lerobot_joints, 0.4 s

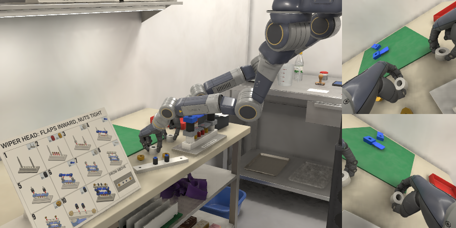R joints 2 53 -78 33 35 -32 54, 653 -14 903, 0 18 -98, 100 1 0, 28, tips 15 24 124, 24 66 126, 6 68 125, -10 42 56, -22 42 51. L joints -23 34 45 52 -3 -44 -18, 627 149 903, 1 -17 -98, -100 -1 -1, 28, tips 15 -24 125, 24 -67 125, 6 -68 126, -10 -43 56, -22 -42 51. Torso joints 784. Base. Camera -316 1422 1509, 54 -80 -28, -83 -56 0
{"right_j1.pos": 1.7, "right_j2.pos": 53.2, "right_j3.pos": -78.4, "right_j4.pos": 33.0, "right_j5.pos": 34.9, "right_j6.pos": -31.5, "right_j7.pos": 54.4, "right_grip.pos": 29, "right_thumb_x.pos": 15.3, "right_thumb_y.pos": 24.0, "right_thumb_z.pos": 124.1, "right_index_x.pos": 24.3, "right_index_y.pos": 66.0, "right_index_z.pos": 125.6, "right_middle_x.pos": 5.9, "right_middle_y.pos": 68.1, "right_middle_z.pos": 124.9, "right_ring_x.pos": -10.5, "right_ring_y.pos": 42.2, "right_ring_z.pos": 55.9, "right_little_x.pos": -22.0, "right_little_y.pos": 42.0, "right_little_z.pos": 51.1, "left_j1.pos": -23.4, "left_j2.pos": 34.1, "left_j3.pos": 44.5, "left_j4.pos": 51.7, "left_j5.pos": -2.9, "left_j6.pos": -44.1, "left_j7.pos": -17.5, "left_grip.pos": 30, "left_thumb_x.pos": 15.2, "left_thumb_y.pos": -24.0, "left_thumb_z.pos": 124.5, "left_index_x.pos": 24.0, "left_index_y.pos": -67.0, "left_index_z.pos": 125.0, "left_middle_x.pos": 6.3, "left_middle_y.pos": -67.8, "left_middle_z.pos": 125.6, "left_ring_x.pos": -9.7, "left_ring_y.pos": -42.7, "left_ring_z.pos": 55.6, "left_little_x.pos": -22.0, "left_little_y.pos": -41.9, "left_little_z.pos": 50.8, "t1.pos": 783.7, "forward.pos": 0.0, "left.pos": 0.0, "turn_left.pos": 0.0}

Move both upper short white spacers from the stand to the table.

{"right_j1.pos": 2.2, "right_j2.pos": 53.0, "right_j3.pos": -78.5, "right_j4.pos": 33.4, "right_j5.pos": 34.6, "right_j6.pos": -31.5, "right_j7.pos": 54.4, "right_grip.pos": 14, "right_thumb_x.pos": 16.3, "right_thumb_y.pos": 36.4, "right_thumb_z.pos": 121.2, "right_index_x.pos": 23.1, "right_index_y.pos": 59.0, "right_index_z.pos": 123.7, "right_middle_x.pos": 5.9, "right_middle_y.pos": 63.1, "right_middle_z.pos": 123.5, "right_ring_x.pos": -10.7, "right_ring_y.pos": 42.5, "right_ring_z.pos": 55.6, "right_little_x.pos": -21.4, "right_little_y.pos": 41.3, "right_little_z.pos": 51.4, "left_j1.pos": -23.6, "left_j2.pos": 33.9, "left_j3.pos": 44.5, "left_j4.pos": 52.1, "left_j5.pos": -2.8, "left_j6.pos": -44.2, "left_j7.pos": -17.5, "left_grip.pos": 14, "left_thumb_x.pos": 15.6, "left_thumb_y.pos": -37.4, "left_thumb_z.pos": 121.6, "left_index_x.pos": 23.1, "left_index_y.pos": -61.7, "left_index_z.pos": 123.5, "left_middle_x.pos": 6.2, "left_middle_y.pos": -60.1, "left_middle_z.pos": 122.8, "left_ring_x.pos": -9.9, "left_ring_y.pos": -42.2, "left_ring_z.pos": 56.0, "left_little_x.pos": -21.6, "left_little_y.pos": -41.8, "left_little_z.pos": 51.1, "t1.pos": 783.7, "forward.pos": -0.1, "left.pos": 0.0, "turn_left.pos": 0.0}
